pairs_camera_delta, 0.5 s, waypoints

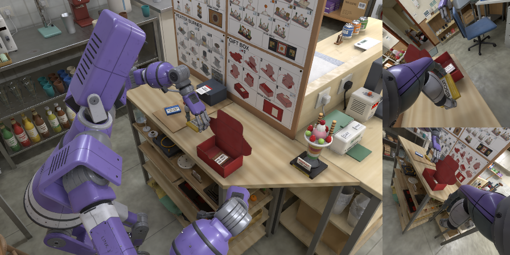R 131 255 933, 11 63 77, 25 -76 60, 25, tips 15 27 124, 24 67 126, 7 67 126, -10 40 66. L 16 -14 1286, 6 76 65, -63 -48 61, 69, tips 16 -5 124, 21 -89 125, 4 -89 125, -13 -89 121. Base. Camera 1800, -6 -75 -66

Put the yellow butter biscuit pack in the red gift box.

R: position x=+0 y=+0 z=+0 rotation rx=+0.1 ry=+0.0 rz=+0.0 thumb thumb_x=+0 thumb_y=+0 thumb_z=+1 middle middle_x=+0 middle_y=+0 middle_z=+0 ring ring_x=+0 ring_y=+0 ring_z=+0 | L: position x=+87 y=+88 z=-66 rotation rx=+0.4 ry=-0.4 rz=-0.5 grip=-15 thumb thumb_x=+0 thumb_y=-19 thumb_z=-1 index index_x=+0 index_y=+10 index_z=+0 middle middle_x=+0 middle_y=+5 middle_z=-1 ring ring_x=+1 ring_y=+4 ring_z=+0 | base forward=+0 left=+0 turn_left=+0.0
